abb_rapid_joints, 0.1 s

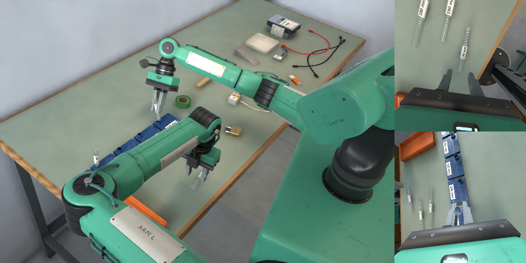R joints 50 48 -36 73 92 -100 -59, 637 -386 78, -10 54 -84, 95 -19 -24, 13. L joints 82 -11 -97 92 -99 85 12, 392 -211 57, 0 0 -100, -100 2 0, 40. Torso joints 651. Camera 143 459 900, 27 -68 -68, -89 -45 10
T_ROB_R: MoveAbsJ [49.7,48.0,-35.9,73.3,92.1,-100.1,-59.1], vmax, fine, tool0;
T_ROB_R: g_MoveTo 13.0;
T_ROB_L: MoveAbsJ [81.7,-11.0,-96.8,91.8,-98.6,84.9,12.3], vmax, fine, tool0;
T_ROB_L: g_MoveTo 39.9;
Set_torso [650.6];

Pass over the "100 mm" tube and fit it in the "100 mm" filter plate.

T_ROB_R: MoveAbsJ [49.6,48.0,-36.1,73.4,91.6,-99.9,-59.8], vmax, fine, tool0;
T_ROB_R: g_MoveTo 0.2;
T_ROB_L: MoveAbsJ [81.6,-11.1,-97.0,91.6,-98.6,84.9,12.2], vmax, fine, tool0;
